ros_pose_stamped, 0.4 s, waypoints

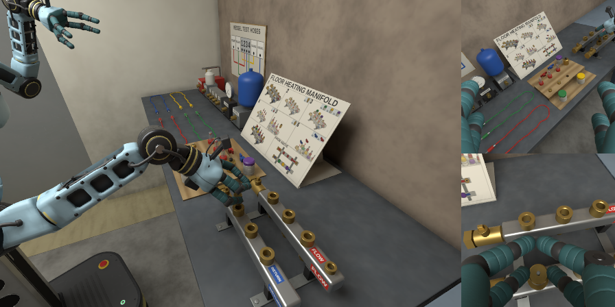R 454 -539 146, 64 -38 -67, -52 -86 -1, 0, tips 19 -10 129, 19 6 128, -19 16 131, -19 -16 131. L 398 155 449, 54 -72 -44, -84 -49 -24, 112, tips 19 66 131, 19 -66 131, -19 -66 131, -19 66 131. Base. Camera 159 -838 514, 56 63 -54, 73 -68 -4
right_pose: {position: {x: 0.4536, y: -0.5393, z: 0.1463}, orientation: {x: 0.880, y: -0.247, z: 0.392, w: 0.107}}
right_gripper: {position: 0.0000}
right_thumb: {thumb_x: 0.0186, thumb_y: -0.0100, thumb_z: 0.1291}
right_index: {index_x: 0.0186, index_y: 0.0061, index_z: 0.1281}
right_middle: {middle_x: -0.0186, middle_y: 0.0162, middle_z: 0.1311}
right_ring: {ring_x: -0.0186, ring_y: -0.0160, ring_z: 0.1308}
left_pose: {position: {x: 0.3981, y: 0.1549, z: 0.4489}, orientation: {x: 0.702, y: -0.475, z: 0.503, w: 0.171}}
left_gripper: {position: 0.1117}
left_thumb: {thumb_x: 0.0186, thumb_y: 0.0661, thumb_z: 0.1310}
left_index: {index_x: 0.0186, index_y: -0.0662, index_z: 0.1310}
left_middle: {middle_x: -0.0186, middle_y: -0.0662, middle_z: 0.1310}
left_ring: {ring_x: -0.0186, ring_y: 0.0661, ring_z: 0.1310}
base: {forward: 0.0000, left: 0.0000, turn_left: 0.000}

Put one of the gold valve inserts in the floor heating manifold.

right_pose: {position: {x: 0.4541, y: -0.5382, z: 0.1386}, orientation: {x: 0.879, y: -0.247, z: 0.392, w: 0.108}}
right_thumb: {thumb_x: 0.0186, thumb_y: -0.0099, thumb_z: 0.1290}
right_index: {index_x: 0.0186, index_y: 0.0060, index_z: 0.1281}
right_middle: {middle_x: -0.0186, middle_y: 0.0057, middle_z: 0.1276}
right_ring: {ring_x: -0.0186, ring_y: -0.0060, ring_z: 0.1275}
left_pose: {position: {x: 0.3979, y: 0.1547, z: 0.4489}, orientation: {x: 0.702, y: -0.475, z: 0.503, w: 0.171}}
base: {forward: -0.0001, left: -0.0002, turn_left: 0.000}
